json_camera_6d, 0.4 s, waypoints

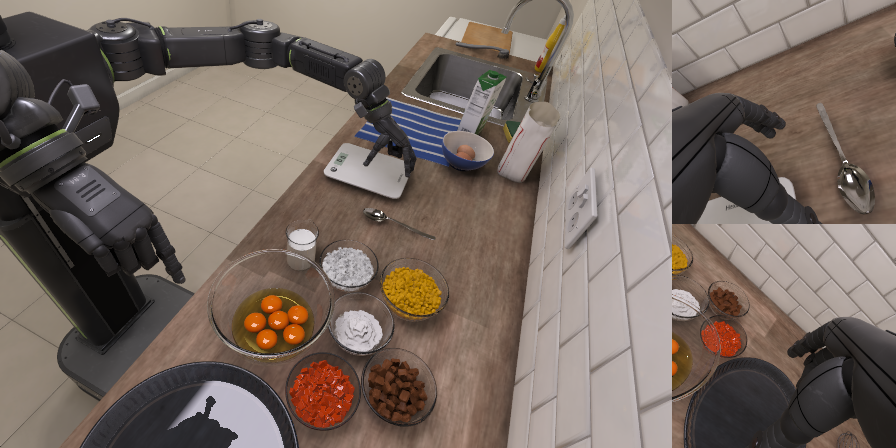R -212 37 409, -10 68 72, 90 37 -22, 61, tips 13 -11 103, 13 89 104, 5 37 63, -9 34 56, -18 32 50. L 121 -133 881, -19 84 51, -97 -23 2, 81, tips 13 11 103, 20 -89 104, 5 -90 105, -8 -34 56, -18 -33 50. Camera 664, 10 -68 -73
{"right": {"position": [-0.212, 0.037, 0.409], "rotation": [0.421, -0.631, 0.652, 0.901, 0.371, -0.223], "gripper": 0.061, "thumb": [0.013, -0.011, 0.103], "index": [0.013, 0.089, 0.104], "middle": [0.005, 0.037, 0.063], "ring": [-0.009, 0.034, 0.056], "little": [-0.018, 0.032, 0.050]}, "left": {"position": [0.121, -0.133, 0.881], "rotation": [-0.136, 0.494, -0.858, -0.972, -0.232, 0.020], "gripper": 0.081, "thumb": [0.013, 0.011, 0.103], "index": [0.020, -0.089, 0.104], "middle": [0.005, -0.090, 0.105], "ring": [-0.008, -0.034, 0.056], "little": [-0.018, -0.033, 0.050]}}

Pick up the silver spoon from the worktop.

{"right": {"position": [-0.212, 0.038, 0.409], "rotation": [0.421, -0.632, 0.651, 0.902, 0.370, -0.223], "gripper": 0.061, "thumb": [0.013, -0.010, 0.103], "index": [0.014, 0.089, 0.104], "middle": [0.005, 0.036, 0.063], "ring": [-0.009, 0.034, 0.056], "little": [-0.018, 0.032, 0.051]}, "left": {"position": [0.129, -0.119, 0.849], "rotation": [-0.368, 0.651, -0.664, -0.925, -0.329, 0.190], "gripper": 0.081, "thumb": [0.013, 0.010, 0.103], "index": [0.020, -0.089, 0.104], "middle": [0.005, -0.090, 0.105], "ring": [-0.009, -0.034, 0.056], "little": [-0.017, -0.033, 0.050]}}
